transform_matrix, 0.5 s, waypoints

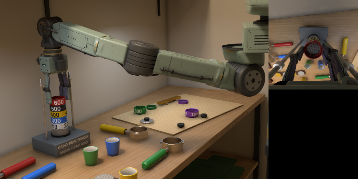R 860 78 192, 1 0 -100, -44 -90 -1, 56. Base. Camera 278 1260 509, 24 -94 -23, -97 -23 -5
matrix: 0.896 -0.444 0.007 0.860 -0.444 -0.896 0.004 0.078 0.005 -0.007 -1.000 0.192; gripper: 0.056
base: 0.000 0.000 0.000

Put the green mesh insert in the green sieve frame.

matrix: 0.895 -0.446 0.004 0.856 -0.446 -0.895 0.006 0.079 0.001 -0.007 -1.000 0.202; gripper: 0.071
base: -0.001 0.000 0.000
